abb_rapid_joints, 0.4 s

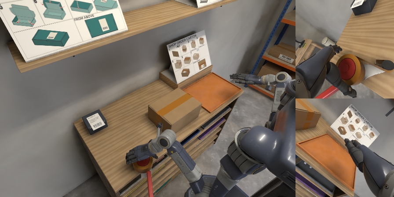R joints 92 18 -31 116 59 -95 -43, 367 -411 152, 31 5 -95, 94 17 31, 29, tips 56 104 74, 27 143 97, 4 153 102, -18 144 98, -40 124 84. L joints 72 20 -59 110 -6 -91 39, 430 397 64, 0 0 -100, -64 -77 0, 96, tips 15 26 114, 21 -121 115, 4 -122 115, -13 -122 112, -29 -119 90. Torso joints 593. Base. Camera 74 648 932, 55 -45 -70, -63 -78 0
T_ROB_R: MoveAbsJ [91.5,17.9,-31.3,116.4,59.5,-95.4,-43.0], vmax, fine, tool0;
T_ROB_R: g_MoveTo 29.4;
T_ROB_R: Set_thumb [55.6,103.9,74.2];
T_ROB_R: Set_index [26.7,143.2,96.6];
T_ROB_R: Set_middle [4.5,153.3,102.0];
T_ROB_R: Set_ring [-17.9,144.4,97.7];
T_ROB_R: Set_little [-40.1,123.8,84.3];
T_ROB_L: MoveAbsJ [71.9,20.0,-58.7,110.1,-5.9,-91.3,38.5], vmax, fine, tool0;
T_ROB_L: g_MoveTo 96.0;
T_ROB_L: Set_thumb [14.5,26.5,114.3];
T_ROB_L: Set_index [21.0,-121.1,114.6];
T_ROB_L: Set_middle [4.1,-121.6,115.0];
T_ROB_L: Set_ring [-12.7,-122.3,111.8];
T_ROB_L: Set_little [-28.7,-119.0,90.5];
Set_torso [593.0];
Set_base [0.0,0.0,0.0];

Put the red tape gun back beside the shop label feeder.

T_ROB_R: g_MoveTo 28.9;
T_ROB_R: Set_thumb [55.6,103.9,74.1];
T_ROB_R: Set_index [26.7,143.3,97.2];
T_ROB_R: Set_middle [4.6,153.3,101.9];
T_ROB_R: Set_ring [-17.9,144.3,97.9];
T_ROB_R: Set_little [-40.3,125.0,83.4];
T_ROB_L: MoveAbsJ [73.3,17.1,-59.4,108.8,-7.9,-87.9,37.7], vmax, fine, tool0;
T_ROB_L: Set_thumb [15.5,25.5,115.3];
T_ROB_L: Set_index [21.0,-118.1,116.5];
T_ROB_L: Set_middle [4.1,-120.6,117.0];
T_ROB_L: Set_ring [-12.6,-119.3,113.8];
T_ROB_L: Set_little [-28.7,-116.0,93.5];
Set_base [-0.1,-0.1,0.0];
